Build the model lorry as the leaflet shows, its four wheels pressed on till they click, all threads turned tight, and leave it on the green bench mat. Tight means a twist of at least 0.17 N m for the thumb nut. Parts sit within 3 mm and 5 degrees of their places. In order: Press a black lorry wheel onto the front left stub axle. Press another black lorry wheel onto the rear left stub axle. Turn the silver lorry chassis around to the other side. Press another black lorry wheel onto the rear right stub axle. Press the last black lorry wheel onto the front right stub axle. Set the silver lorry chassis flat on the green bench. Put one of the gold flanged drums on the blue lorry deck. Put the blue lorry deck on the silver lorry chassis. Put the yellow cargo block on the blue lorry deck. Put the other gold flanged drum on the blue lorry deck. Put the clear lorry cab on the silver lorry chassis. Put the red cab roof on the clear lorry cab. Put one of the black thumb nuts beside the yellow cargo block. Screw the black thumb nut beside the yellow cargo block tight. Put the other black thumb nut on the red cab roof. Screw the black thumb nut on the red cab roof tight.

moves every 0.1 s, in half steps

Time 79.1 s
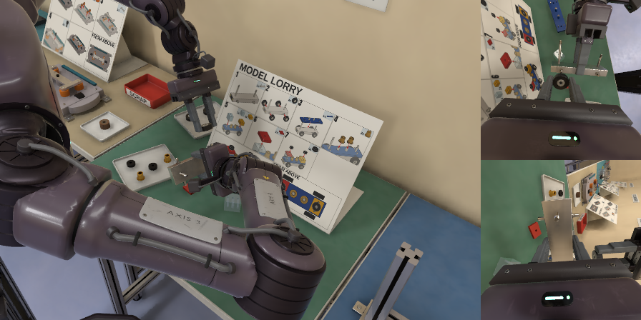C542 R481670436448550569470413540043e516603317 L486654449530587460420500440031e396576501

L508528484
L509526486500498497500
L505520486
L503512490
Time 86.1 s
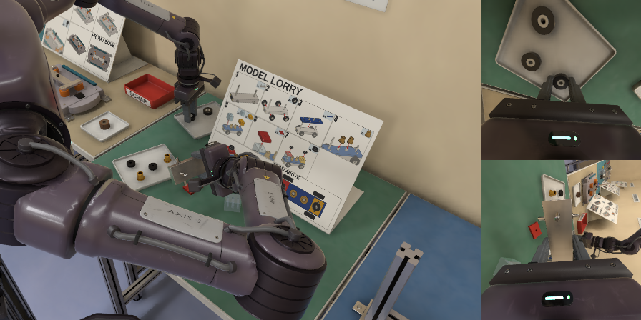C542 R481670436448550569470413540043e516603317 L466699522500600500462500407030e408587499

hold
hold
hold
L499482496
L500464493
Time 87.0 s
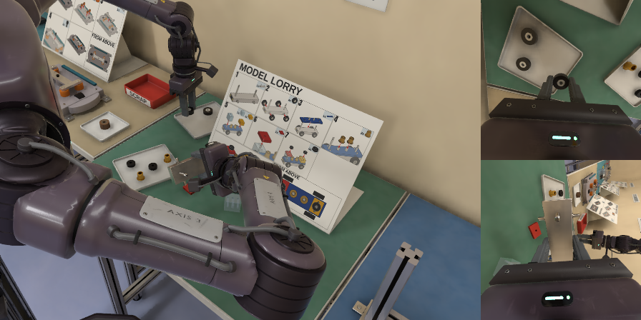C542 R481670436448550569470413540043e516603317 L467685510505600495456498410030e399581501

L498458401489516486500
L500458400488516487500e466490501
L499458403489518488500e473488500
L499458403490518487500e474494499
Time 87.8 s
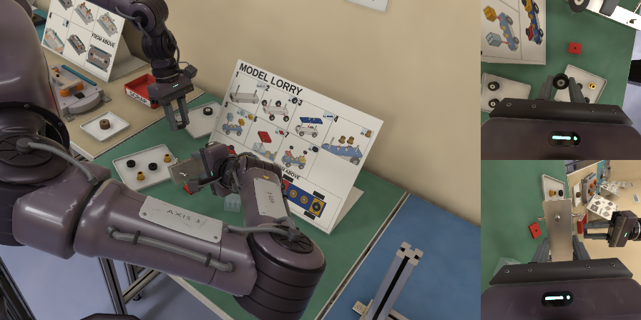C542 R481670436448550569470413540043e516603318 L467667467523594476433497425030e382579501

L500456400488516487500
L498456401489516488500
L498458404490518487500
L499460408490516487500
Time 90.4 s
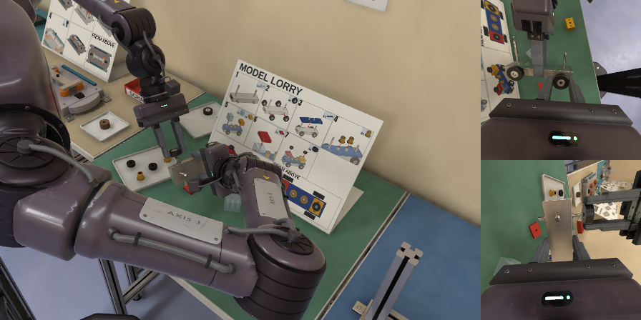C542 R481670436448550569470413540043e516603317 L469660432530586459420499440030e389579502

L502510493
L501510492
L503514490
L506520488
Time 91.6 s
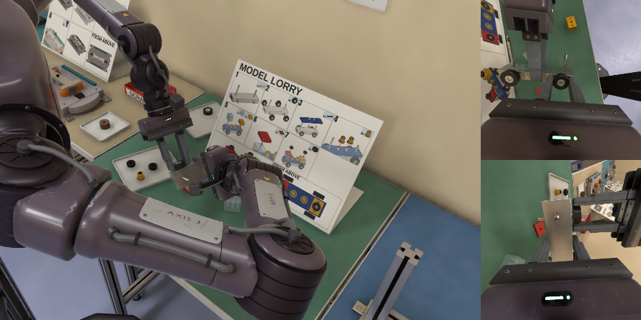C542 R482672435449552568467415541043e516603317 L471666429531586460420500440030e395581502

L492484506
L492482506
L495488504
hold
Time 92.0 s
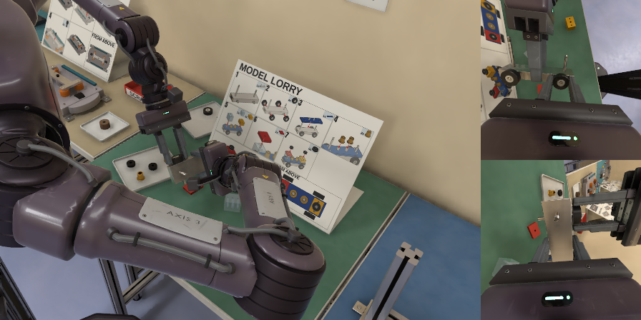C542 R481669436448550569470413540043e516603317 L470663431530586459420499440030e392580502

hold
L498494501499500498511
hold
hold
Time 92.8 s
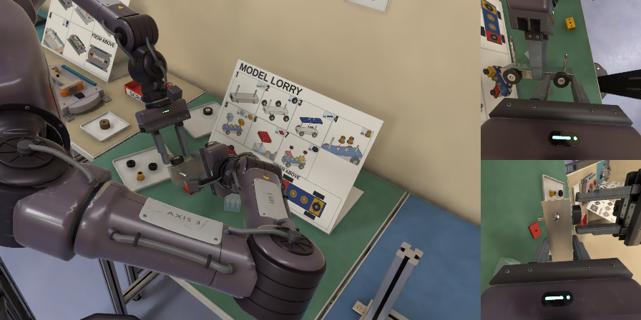C542 R481670436448550569470413540043e516603317 L470662431530586459420499440041e391580502

R499498498498502504500 L489474516501500502500
R499496498486514518500 L490478543505500504500e476482501
R498496497472528536500 L496490571508500504500
R499498498459542556500 L503512590510500507500
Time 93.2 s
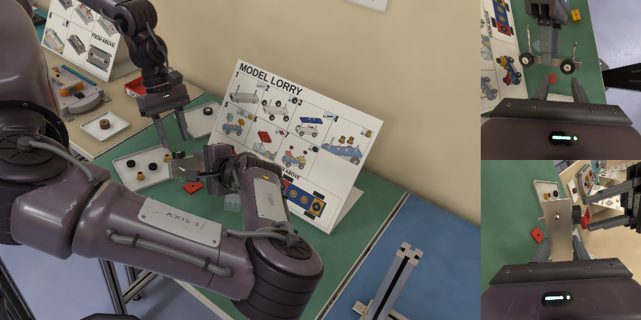C542 R481669436448550569495417556043e516604317 L468659443528588462420500440041e385578501

R499500498450550570500 L507528602513500510503
R500498497445552574500 L509534606514498512500
R500498497445552574500e495518496 L511536604516498511500
R500496497445554574500 L511534604514500509500e532494499
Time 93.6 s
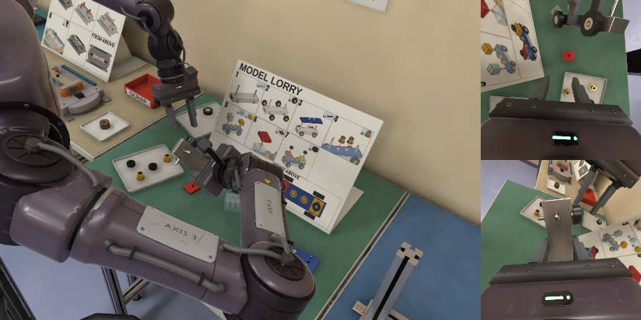C542 R481670436448550569558462572043e514609315 L471667467520594472421499439044e386578502

R498496497445554574500 L511532607514500509500e533490500
R498496497447552575500 L509532606514498509500e543494498
R498496497447552575500 L508532604516498511500
R498496497445554574500 L509532606516500511500
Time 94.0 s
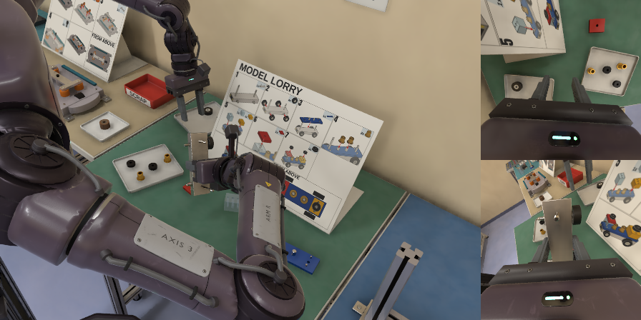C542 R481669436448550569585532541043e511615314 L473674492513597482421499439044e394577501

R498498497444554575500 L509534606514500509503
R498498497445552577500 L509534606514500509500
R500498497447552575500 L511532604516498511500
R498496497447552573500e490520503 L511530602514498509500
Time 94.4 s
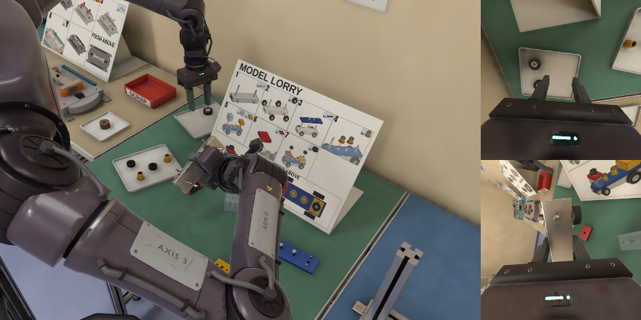C542 R481670436448550569557581484043e508621314 L476682516505600492421499438047e406579500

R498496497451548567500 L511528594514500509500
R498496497470530540500 L507524580513500508500e568534477
L507516560511500504500e552542479
L503508530
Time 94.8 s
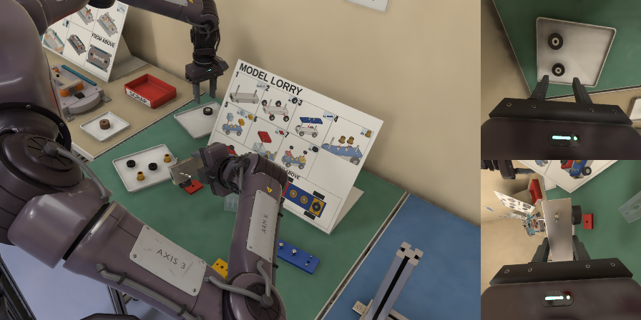C542 R481670436448550569531586460043e507623314 L478687533500600499421500438047e419585496

R498496497501500502500 L499502506
hold
hold
hold
R500498497
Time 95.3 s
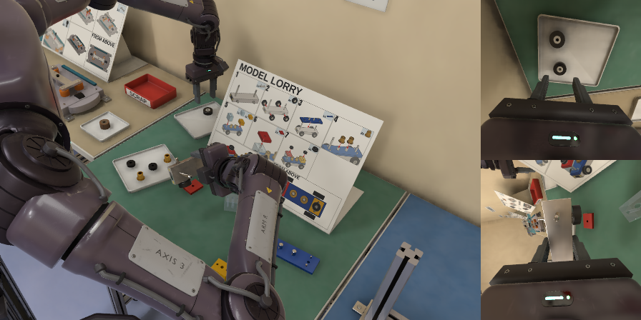C542 R481670436448550569530587460043e506623314 L478688533500600500421500438047e420586495

L499504496
R499496496500500500500 L501516492
L504524489
L507526490
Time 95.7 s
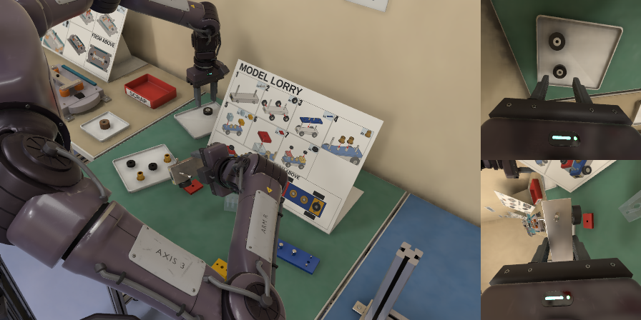C542 R481669436448550569530587460043e507623314 L478691532500600500421500438047e421588495

L506526491
L501522494
L498520494
L498518497
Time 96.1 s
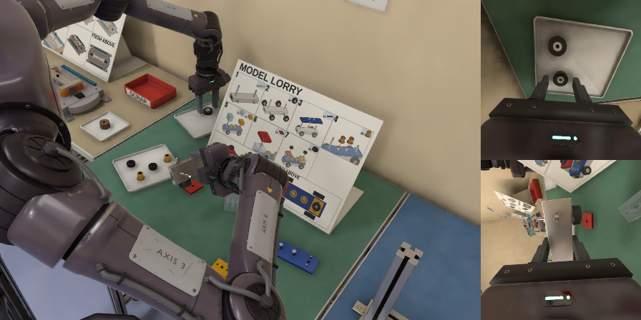C542 R481670436448550569530587460043e507623314 L479697531500600500421500438047e424592493

L496512495500500500460
L498504497500500500460
L498498497500500500460
L496498495500500500460
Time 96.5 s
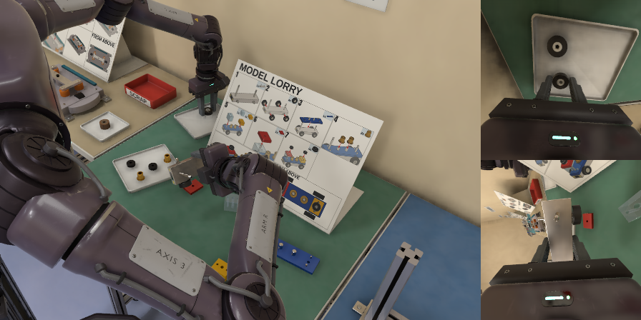C542 R481670436448550569530587460043e507623314 L479699532500600499421500438032e425594492

L496496495502500499490
L498496497502500499490
L498498497500500500490
hold
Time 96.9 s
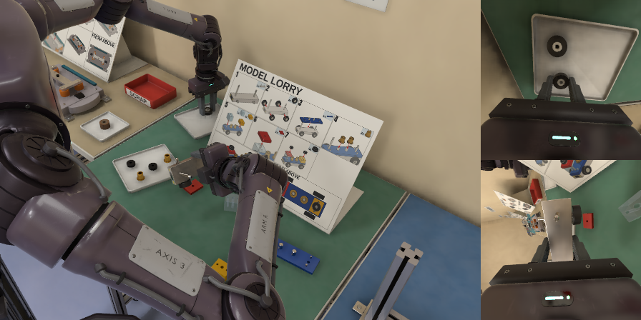C542 R481669436448550569530587460043e506623314 L479699532500600500421500438031e424594493

hold
hold
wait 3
L498496494
hold
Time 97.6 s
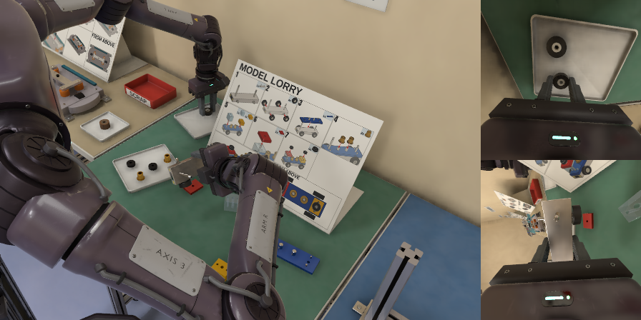C542 R481670436448550569530587460043e507623314 L479699531500600500421500438031e424594493

hold
hold
L498480497
L497462492
L494446475496500498500
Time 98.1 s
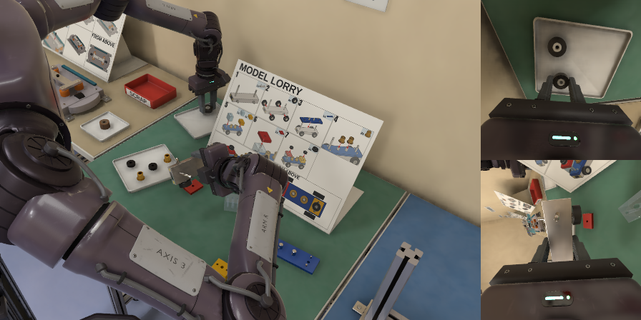C542 R481670436448550569530587460043e507623314 L480695531500600500421500438031e422591494

L492436453491500494500
L491436429484500489500
L491442412479500486500e435470524
L491446404479500486500
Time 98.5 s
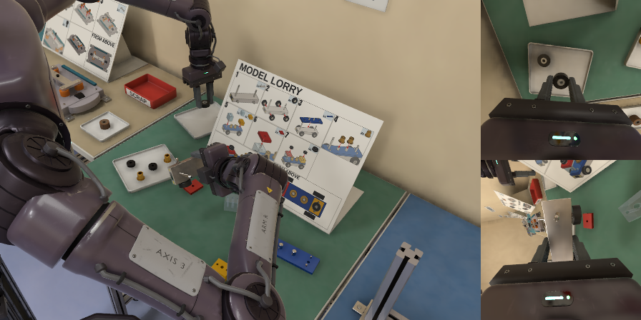C542 R481670436448550569530587460043e507623313 L478682517508599490421500438031e408583500

L492448403479502486500
R500498497 L492446403478502484500
L491446404478500484500
L493448405479500486500
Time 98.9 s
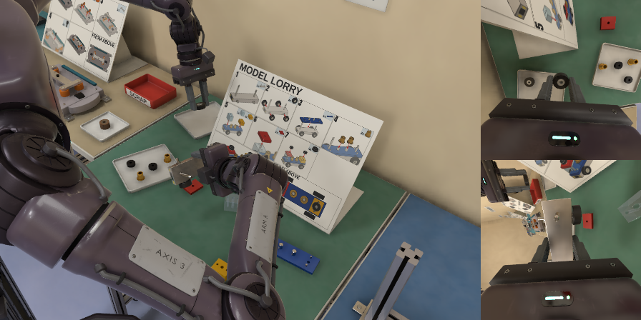C542 R481670436448550569530587460043e507623314 L477671496520595475421500439031e392581502

L498448404480502487500
L505452401483502490500
L511460399487502492500
L518466401491500494500e512494499
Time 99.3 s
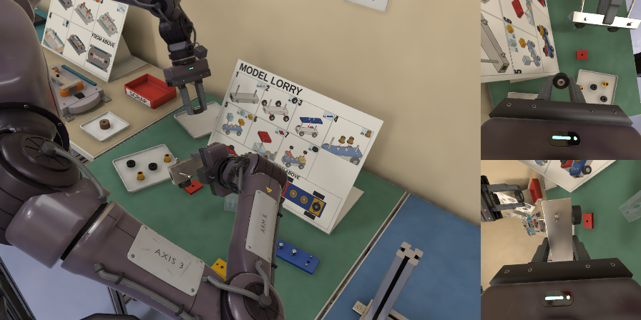C542 R481670436448550569530587460043e507623314 L478660475527589464420499440031e386582502

L525470404494500495500e524490502
L526472408
L523476415496500498500
L519482433
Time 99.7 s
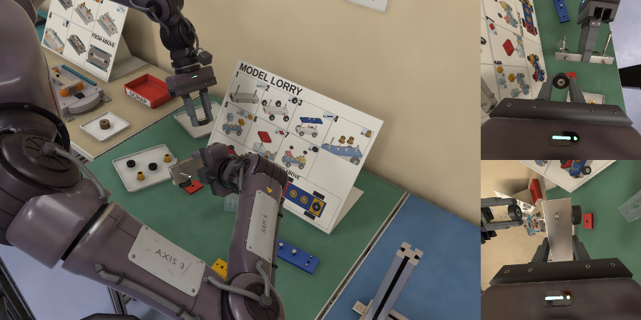C542 R481670436448550569530587460043e507623314 L484655455529587460420499439031e392580502

L512488453
L506492475
hold
hold
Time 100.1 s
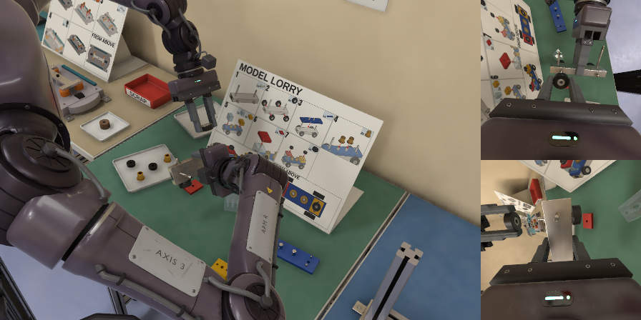C542 R481670436448550569530587460043e507623314 L486653449529587460420499439031e395580502

hold
hold
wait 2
L497500500
hold
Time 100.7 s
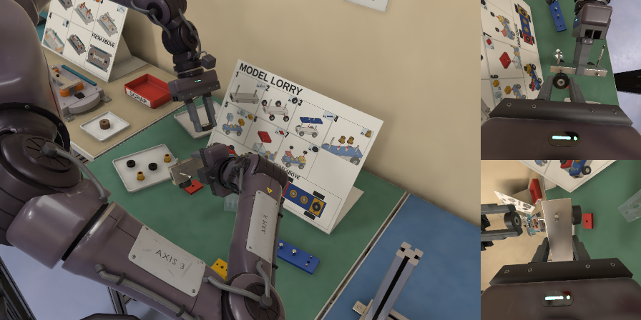C542 R481670436448550569530587460043e507623314 L486653450529587460420499439031e395580502

L499498498
hold
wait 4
L501512492
L506526485500500497500
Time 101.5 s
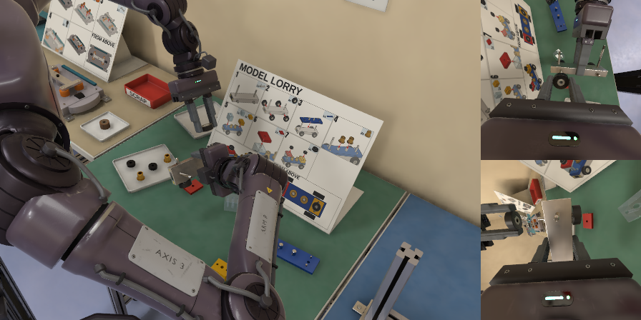C542 R481670436448550569530587460043e507623314 L486654449529587460420499439031e396581502

L508530484
L509526486
L506518488
L504512492
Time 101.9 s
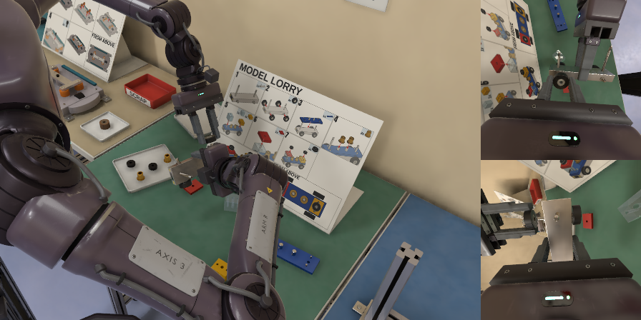C542 R481670436448550569530587460043e507623314 L488660447530586460420500440031e399583501

L501510492
L501510492
L503514490
R499496498 L506518488e520502497
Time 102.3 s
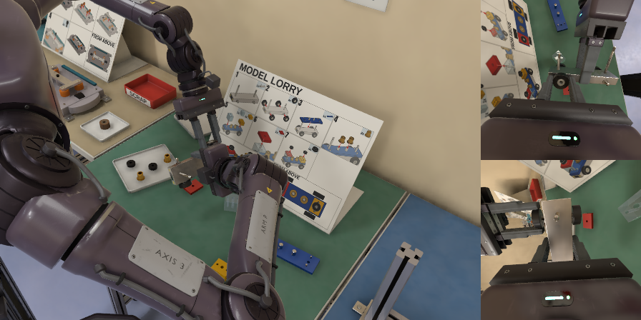C542 R481670436448550569530587460043e507623314 L489663445530586460420500439031e401585501

L506520488
L506520488
L505522486
L503520488
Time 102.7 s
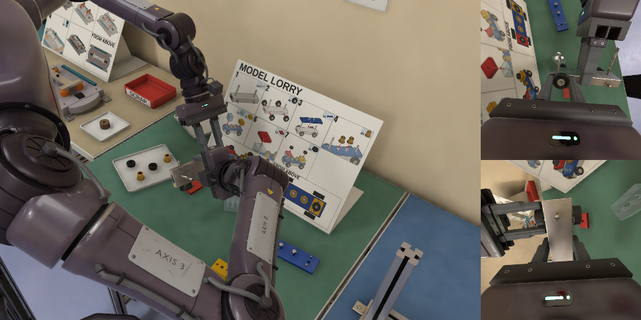C542 R482672435449552568529585456043e506623313 L491666444530586460420500439031e403585501

L502518489
L498512491
L495502496
L493490500
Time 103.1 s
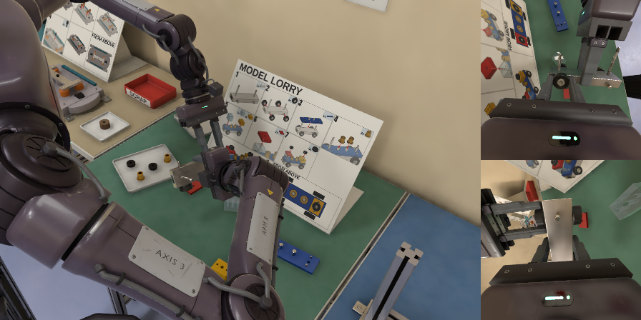C542 R482672435449552568529585456043e506623313 L490666444530586460420500439031e403585501

L491484504
L491482504
L494488502
hold
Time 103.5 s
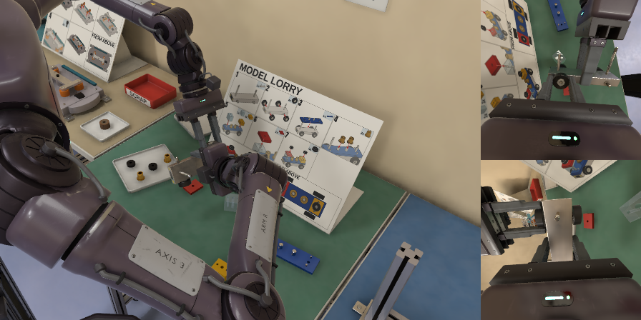C542 R481669436448550569530587460043e507623314 L489663445531587460421500439031e401584501

L497496500
hold
L496496498500500500510
hold
L496496498499502498500
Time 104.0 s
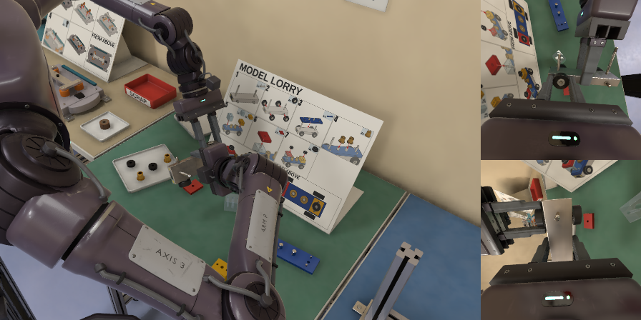C542 R481670436448550569530587460043e507623314 L489663445531587461421500439038e401584501

hold
L499496498500500500500
L499498498
L497496500
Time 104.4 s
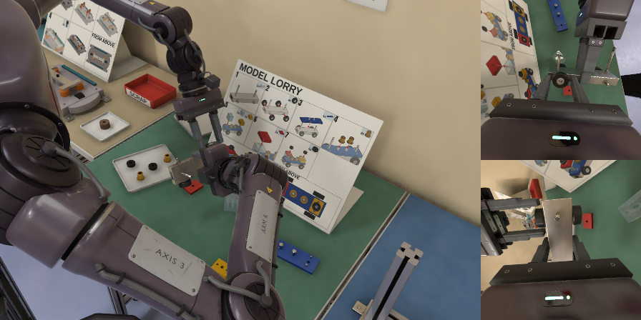C542 R481670436448550569530587460043e506623314 L489663445531586460420500439041e400584501

L494486505
L488474514501498502500
L480478540505496506500
L473492568510494510503
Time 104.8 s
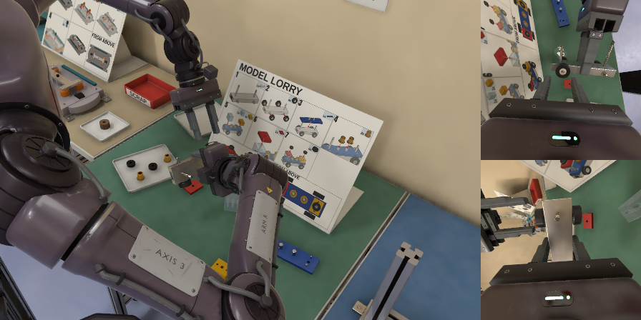C542 R481670436448550569530587460043e506623314 L486659452529588463422500438041e397582501

L472512589515488514500e489484498
L469532598519486518505
L470538603521486522500
L470538603521486522500
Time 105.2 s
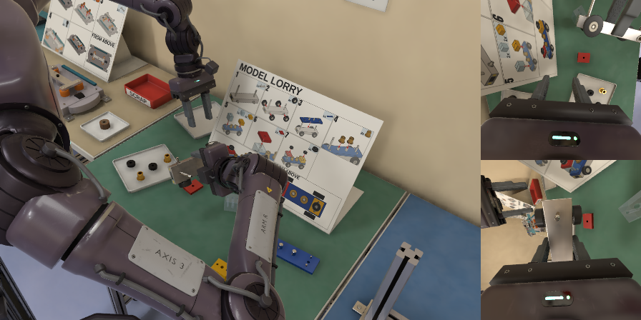C542 R481670436448550569530587460043e507623314 L480665472520595476428498431046e395580502

L470538603520486520500
L470538603520486520500
L477540602520486520500e539498496
L492540599519488518500e552498493
